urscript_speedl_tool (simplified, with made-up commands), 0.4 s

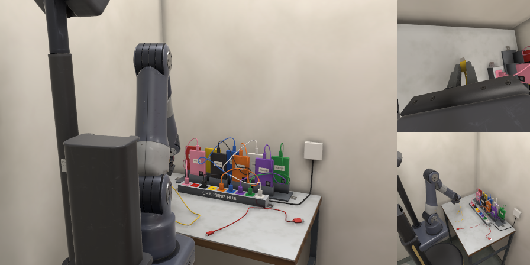R -167 495 1334, -28 80 53, 30 -45 84, 15. Base. Camera 590, 0 22 97, 100 1 0

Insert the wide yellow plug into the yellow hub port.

speedl(in_tool([-0.110, 0.045, -0.049, -0.05, -0.49, -0.95]), a=5)
rq_move(254)
set_base([0.000, 0.000, 0.000])
